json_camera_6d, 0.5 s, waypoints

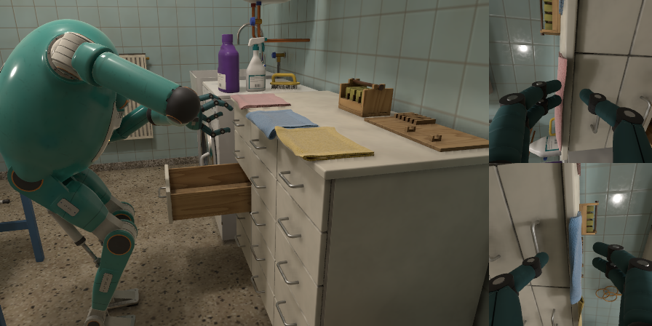R -60 -153 1245, 98 3 22, 10 -95 -31, 59, tips 0 -39 146, 12 38 147, -12 38 147. L -98 -217 1429, 97 5 22, -11 94 31, 24, tips 0 21 145, 12 -20 146, -12 -20 146. Base. Camera 1133, -1 -94 -34
{"right": {"position": [-0.060, -0.153, 1.245], "rotation": [-0.196, -0.322, 0.926, 0.099, -0.946, -0.308], "gripper": 0.059, "thumb": [0.000, -0.039, 0.146], "index": [0.012, 0.038, 0.147], "middle": [-0.012, 0.038, 0.147]}, "left": {"position": [-0.098, -0.217, 1.429], "rotation": [0.197, 0.324, -0.925, -0.115, 0.945, 0.306], "gripper": 0.024, "thumb": [0.000, 0.021, 0.145], "index": [0.012, -0.020, 0.146], "middle": [-0.012, -0.020, 0.146]}, "base": [0.000, 0.000, 0.000]}

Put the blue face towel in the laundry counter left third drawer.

{"right": {"position": [-0.060, -0.152, 1.244], "rotation": [-0.196, -0.323, 0.926, 0.100, -0.946, -0.309], "gripper": 0.060, "thumb": [0.000, -0.038, 0.146], "index": [0.012, 0.038, 0.147], "middle": [-0.012, 0.037, 0.147]}, "left": {"position": [-0.099, -0.216, 1.429], "rotation": [0.197, 0.325, -0.925, -0.115, 0.945, 0.307], "gripper": 0.024, "thumb": [0.000, 0.021, 0.145], "index": [0.012, -0.020, 0.147], "middle": [-0.012, -0.020, 0.146]}, "base": [0.000, -0.042, 0.000]}
